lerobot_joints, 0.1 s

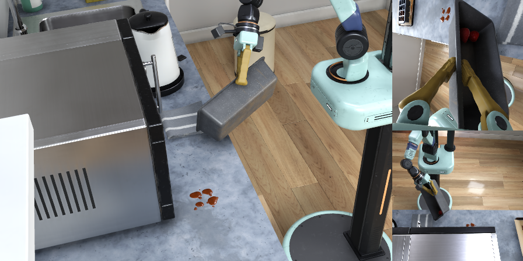R joints 22 14 108 51 64 140, 384 36 155, 33 61 -72, -2 -75 -66, 3. Torso joints 743. Camera 730 1159 923, -15 -77 -62, -97 24 -7
{"j1.pos": 22.1, "j2.pos": 14.5, "j3.pos": 107.6, "j4.pos": 50.6, "j5.pos": 63.7, "j6.pos": 140.2, "grip.pos": 3, "t1.pos": 743.1}

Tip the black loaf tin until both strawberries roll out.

{"j1.pos": 24.4, "j2.pos": 14.2, "j3.pos": 111.0, "j4.pos": 54.2, "j5.pos": 63.5, "j6.pos": 137.6, "grip.pos": 0, "t1.pos": 743.3}
